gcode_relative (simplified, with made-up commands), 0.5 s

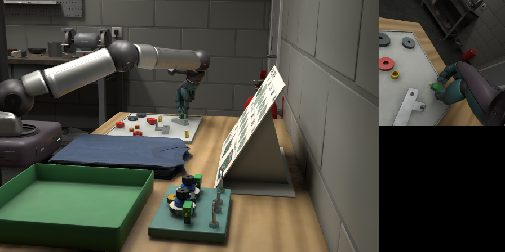R 511 501 43, 0 0 -100, -50 87 0, 25, tips 15 27 124, 24 67 126, 6 66 125, -10 40 66, -21 39 59. Base. Camera 735 -1275 412, -11 97 -24, 99 12 2

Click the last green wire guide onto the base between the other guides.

G91 G1 X-0.7 Y0.1 Z-6.2 A0.0 B0.0 C0.0 S22.9
M100 (thumb) 0.2 2.5 0.4
M100 (index) 0.0 -3.0 0.0
M100 (middle) 0.0 -2.3 -0.2
